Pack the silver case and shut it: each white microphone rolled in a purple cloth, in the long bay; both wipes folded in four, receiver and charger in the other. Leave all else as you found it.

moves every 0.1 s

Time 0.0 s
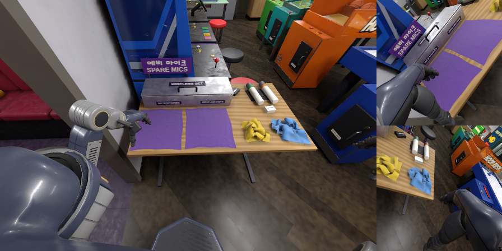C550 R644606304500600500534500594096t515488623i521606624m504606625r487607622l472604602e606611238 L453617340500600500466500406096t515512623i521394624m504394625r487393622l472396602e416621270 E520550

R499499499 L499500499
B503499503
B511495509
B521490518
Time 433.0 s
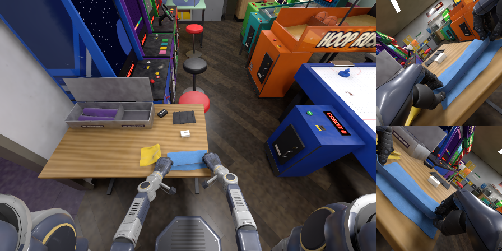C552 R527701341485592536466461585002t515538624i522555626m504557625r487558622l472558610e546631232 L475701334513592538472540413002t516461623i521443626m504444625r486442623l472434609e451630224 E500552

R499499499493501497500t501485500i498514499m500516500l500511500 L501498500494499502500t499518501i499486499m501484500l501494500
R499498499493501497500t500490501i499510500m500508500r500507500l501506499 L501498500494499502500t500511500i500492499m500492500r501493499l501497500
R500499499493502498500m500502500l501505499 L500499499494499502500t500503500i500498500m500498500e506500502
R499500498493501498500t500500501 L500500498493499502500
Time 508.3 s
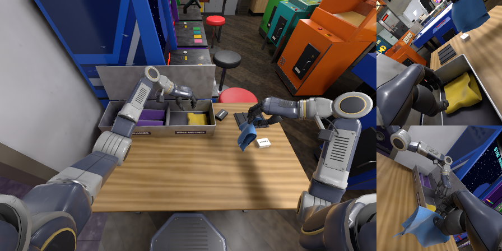C552 R562602334467593517418463543000t517543622i520559625m504557625r488553622l473555609e594618264 L501626379521598504404522484032t515477625i521429625m504430625r488430622l473427609e442600306 E500552

L491484497500498498500
L493487497500499498500
L494491497500499499500
L497495498
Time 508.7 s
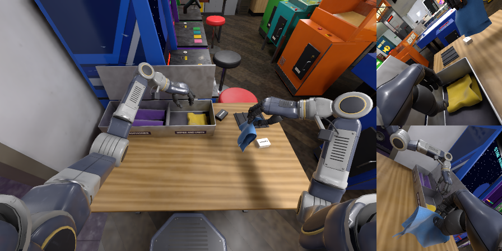C552 R562602334467593517418463543000t517543622i520559625m504557625r488553622l473555609e594618264 L498622379524597504404524483032t515477625i521429625m504430625r488430622l473427609e440600305 E500552

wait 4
L500499499
hold
hold
hold
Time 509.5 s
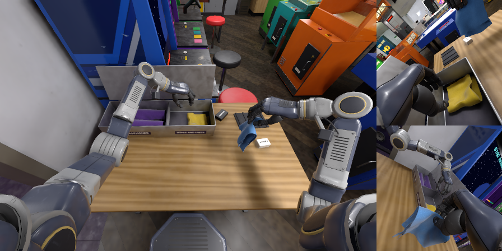C552 R562602334467593517418463543000t517543622i520559625m504557625r488553622l473555609e594618264 L498622379523597504404524482032t515477625i521429625m504430625r488430622l473427609e440600305 E500552

R493499503500499500500 L493494497500497499500
R487498507500497500500 L486489494501493498500
R480497512500495500500 L478484490501489497500
R475497515501493500500 L473480488501487497500
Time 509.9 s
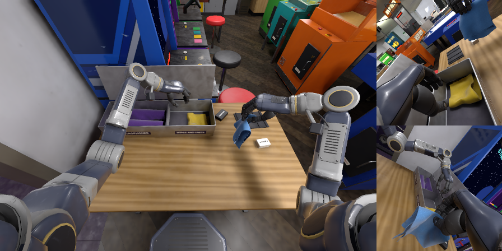C552 R555601339466593515415463538000t517543622i520559625m504557625r488553622l473555609e594616268 L492616376526596509408527471032t515477625i521429625m504430625r488430622l473427609e436605301 E500552

R473497517501493500500 L472480487501486497500
R474497519500494500500 L473481486501486497500
R474497520500495500500 L474484485501486497500
R475497520500494500500 L475486486501486497500
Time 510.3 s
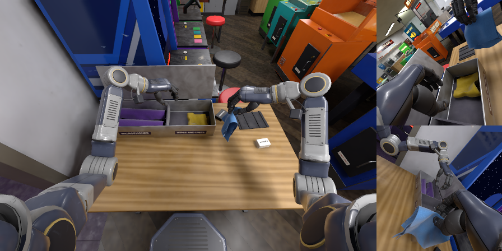C552 R544600347465593512412463530000t517543622i520559625m504557625r488553622l473555609e593612278 L480609371527595516418532453032t515477625i521429625m504430625r488430622l473427609e431612293 E500552

R475497520501494500500e498486522 L477489486501486497500
R475497519501494500500 L478491485502485498500
R475498518500494500500 L479492485502485498500
R474498518501495500500 L480493485501486499500
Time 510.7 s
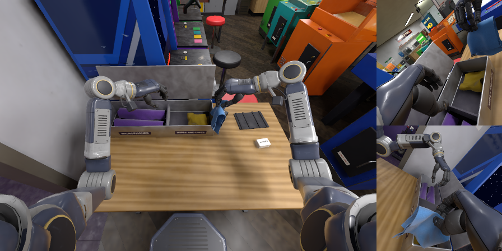C552 R533600356464593508410463521000t517543622i520559625m504557625r488553622l473555609e591606288 L471605365526593525432536436032t515477625i521429625m504430625r488430622l473427609e430619284 E500552

R474499518501495500500 L480494485501486499500
R474499517500495500500 L481494484501485499500
R473499516500496500500 L481495484501485499500
R472499515501496500500 L482496484501486499500
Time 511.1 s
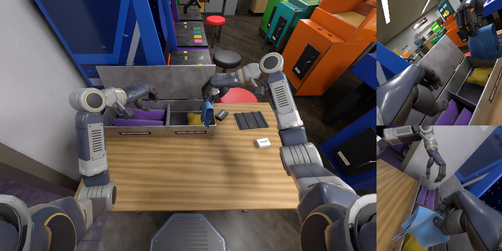C552 R521599364464593505408463515000t517543622i520559625m504557625r488553622l473555609e585601297 L462603359521592532448538423032t515477625i521429625m504430625r488430622l473427609e431623276 E500552

R472500515501496499500 L483496483501486499500
R472501515500496499500 L484497482501485499500
R472501514500496499500 L484498481501485500500
R472501513501496500500 L484499480501486500500
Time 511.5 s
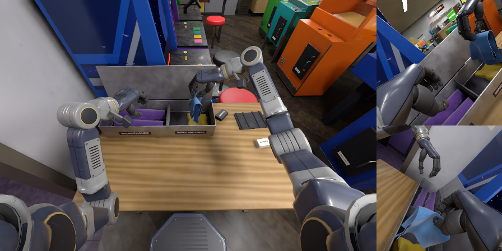C552 R509600371465594503407465508000t517543622i520559625m504557625r488553622l473555609e577595305 L455602352514591538467541415032t515477625i521429625m504430625r488430622l473427609e434627267 E500552

R471501513501496500500e481483516 L485501478501486500500
R471501513500496499500 L486503476501485500500
R474502511500497499500 L488504477501487500500
R477502509501497500500 L490504479501489500500
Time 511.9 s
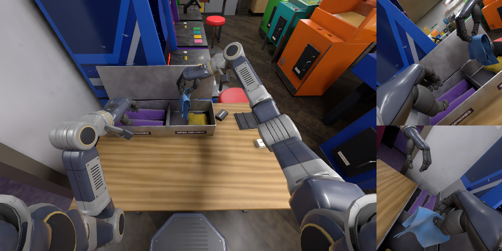C552 R497601377465594501406465503000t517543622i520559625m504557625r488553622l473555609e568587312 L448603342507591542486542410032t515477625i521429625m504430625r488430622l473427609e440631257 E500552

R483501507501498500500 L493503483500491500500
R489500504 L496502488500494500500
R495500501500499500500 L498501494
hold
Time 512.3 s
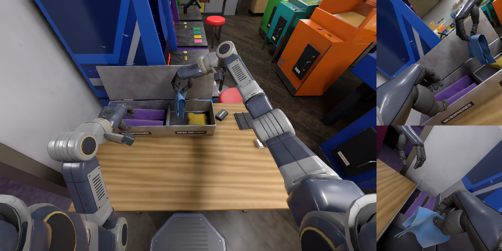C552 R492602379466594500406466501000t517543622i520559625m504557625r488553622l473555609e563584314 L446604338504590542493543410032t515477625i521429625m504430625r488430622l473427609e443632250 E500552

R501499499501500500500 L500500499
L501500499
hold
hold
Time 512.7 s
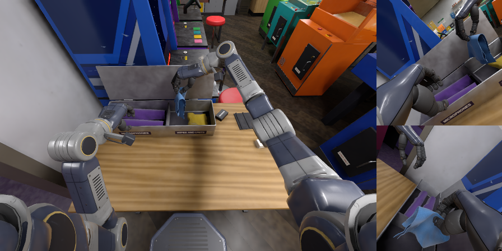C552 R493602379466594501406466501000t517543622i520559625m504557625r488553622l473555609e563584314 L446604338504591542492542410032t515477625i521429625m504430625r488430622l473427609e443632250 E500552

hold
R501500499
R502500499 L501500499
hold
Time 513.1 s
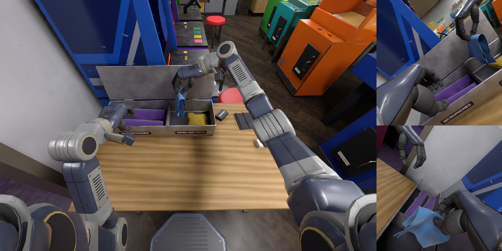C552 R493602379466594501406466501000t517543622i520559625m504557625r488553622l473555609e563584314 L447604338504591542492542410032t515477625i521429625m504430625r488430622l473427609e443632250 E500552

R501499498
hold
hold
hold
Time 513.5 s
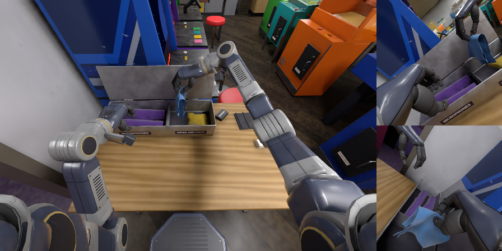C552 R493602379466594501406466501000t517543622i520559625m504557625r488553622l473555609e563584314 L447604338504591542492542410032t515477625i521429625m504430625r488430622l473427609e444632250 E500552

hold
hold
hold
hold
hold
